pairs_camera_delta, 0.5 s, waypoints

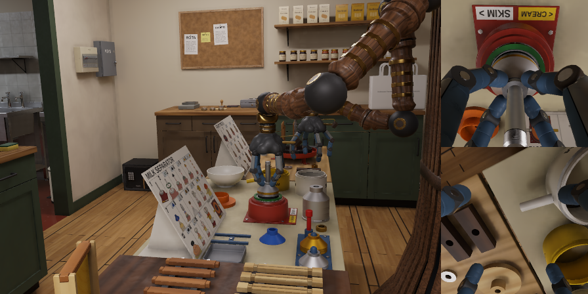R 420 34 1961, 4 98 19, -99 6 -14, 148, tips 0 -84 179, 84 0 179, 0 84 179, -83 0 179. L 173 123 1561, 3 98 19, 55 15 -82, 31, tips 0 26 179, 26 0 179, 0 -25 178, -26 0 178. Base. Camera 1337, -3 -98 -19

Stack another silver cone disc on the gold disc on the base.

R: position x=+0 y=+0 z=+0 rotation rx=-0.1 ry=+0.0 rz=+0.0 grip=+1 thumb thumb_x=+0 thumb_y=+0 thumb_z=+0 index index_x=+0 index_y=+0 index_z=+0 middle middle_x=+0 middle_y=+0 middle_z=+0 ring ring_x=+0 ring_y=+0 ring_z=+0 | L: position x=+0 y=+2 z=+0 rotation rx=-0.1 ry=-0.2 rz=-0.1 grip=+15 thumb thumb_x=+0 thumb_y=+8 thumb_z=-1 index index_x=+6 index_y=+0 index_z=+0 middle middle_x=+0 middle_y=-8 middle_z=+0 ring ring_x=-7 ring_y=+0 ring_z=+0 | base forward=+0 left=+0 turn_left=+0.0
